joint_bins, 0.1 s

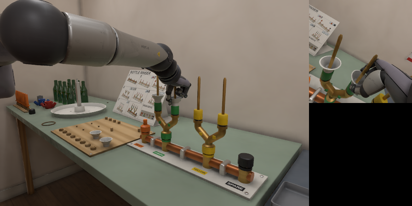R joints 106 93 68 106 -94 -32 29, 509 -344 187, 23 34 -91, 97 -16 18, 17, tips 13 18 104, 13 58 105, 5 38 53, -9 36 47. Torso joints 760. Base. Camera -16 -775 318, 69 70 -20, 71 -71 -1

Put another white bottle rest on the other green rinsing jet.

128 128 128 128 128 128 128 60 128 127 128 128 130 128 128 128 128 128 128 128 128 128 128 128
